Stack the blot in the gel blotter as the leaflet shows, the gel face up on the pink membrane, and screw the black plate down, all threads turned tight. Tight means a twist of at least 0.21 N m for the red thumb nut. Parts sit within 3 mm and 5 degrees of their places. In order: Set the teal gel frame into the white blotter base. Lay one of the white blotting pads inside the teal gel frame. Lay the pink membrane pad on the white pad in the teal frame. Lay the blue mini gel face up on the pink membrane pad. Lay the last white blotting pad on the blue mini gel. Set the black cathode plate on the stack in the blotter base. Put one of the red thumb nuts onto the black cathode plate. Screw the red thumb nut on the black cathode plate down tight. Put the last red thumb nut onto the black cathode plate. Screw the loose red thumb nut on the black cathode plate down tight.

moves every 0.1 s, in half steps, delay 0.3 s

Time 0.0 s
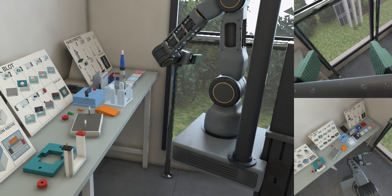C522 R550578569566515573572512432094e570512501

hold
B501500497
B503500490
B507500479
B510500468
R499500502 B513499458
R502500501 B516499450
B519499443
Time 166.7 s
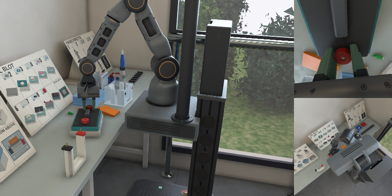C522 R439640552501600500400501492029e488520561

R500498500499606502510
R500498500499586502509
R499498502499562502500
R499498502500534500500
R500500500500508500500
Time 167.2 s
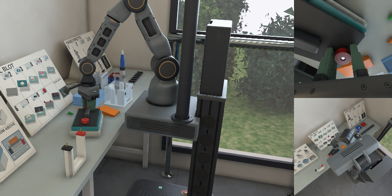C522 R439640552501600500445501583029e488520561

R501500498500480500500
R500500500500454500500
R500500500500426500500
R500500500500406500500
R502500501500398500500
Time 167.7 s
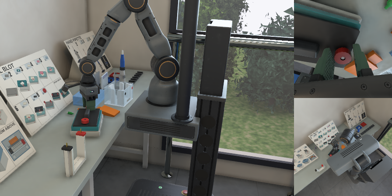C522 R439640552501600500448501586038e488520561

R500500500502396501500
R500500500502396501500
R500500500500396500500
R500500500500396500500
R500500500500396500500
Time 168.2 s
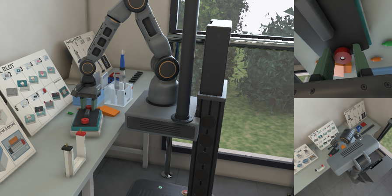C522 R439640552500600500401500514038e488520561

R500500500500394500500
R499500502500394500500
R499500502502396501500
R500500500502398501500
R501498498500396500500
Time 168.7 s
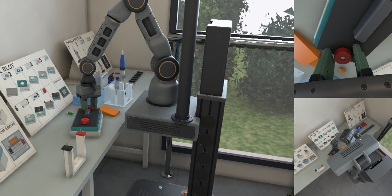C522 R439640552501600499442500419038e488520561

R500498500500394500500
R499500502502394501500
R500500500502398501483
R500500500500418500500
R500500500500442500500
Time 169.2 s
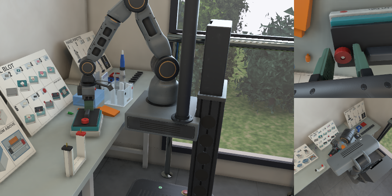C522 R439640552500600499526499403038e488520561

R500500500500468500500
R500500500500492500500
R499500502500522500500
R500500500500548500500
R500500500500576500500
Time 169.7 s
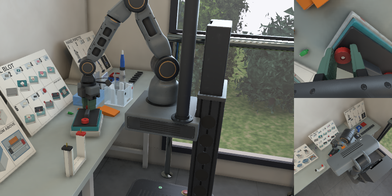C522 R439640552501600499573499432028e488520561

R500500500500598500490
R500500500500608500500
R500500500498610499500
R500500500498610499500
R500500500498608499500
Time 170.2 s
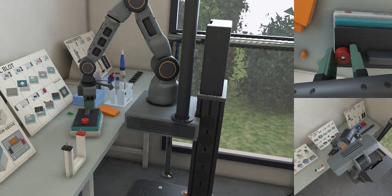C522 R439640552500600500509500400028e488520561

R500500500498610499500
R500500500498606499500
R500500500497586501500
R500500500497562501500
R500500500497534501500
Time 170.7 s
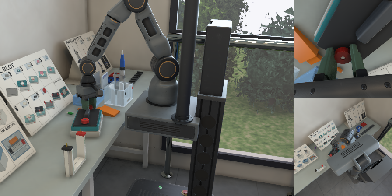C522 R439640552501600501426501433028e488520561

hold
hold
R500500500499516502500
R500500500499534502500
R500500500499548502500
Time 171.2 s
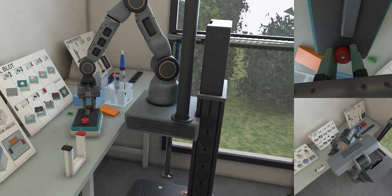C522 R439640552501600500406501466028e488520561

R500500500499558502500
R500500500499564502500
R500500500499564502500
R500500500499564502500
R500498500499564502500
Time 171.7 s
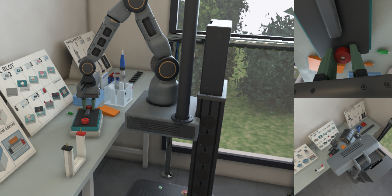C522 R439640552501600500400501506028e488520561

R500498500499554502500
R500498500499542502500
R500498500500524500500
R500498500500510500500
R500500500500498500500
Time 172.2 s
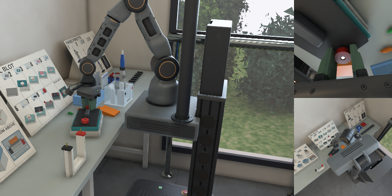C522 R439640552501600500417501556028e488520561

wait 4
R500500500500508500500
R500500500500516500500
R500500500500520500500
R500500500500520500500
R500500500500516500500
